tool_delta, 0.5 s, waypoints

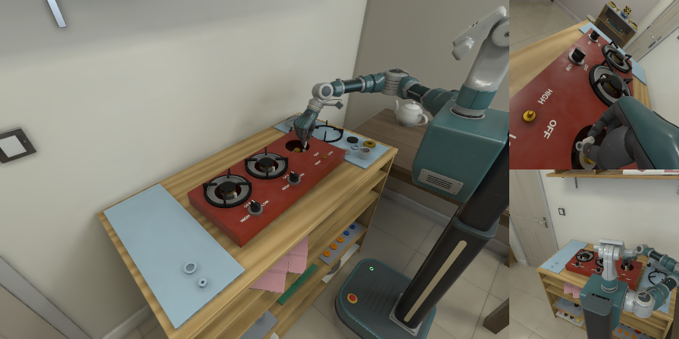R 200 598 965, 0 100 -1, -76 -1 -66, 1, tips 15 34 124, 16 56 126, 7 45 62, -10 42 56, -22 41 51. Base. Camera 1558, -2 61 79, 100 4 0

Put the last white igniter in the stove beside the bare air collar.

R498500508500500500499t501507498i501492496m500499501r500500500l501499500 B500500500
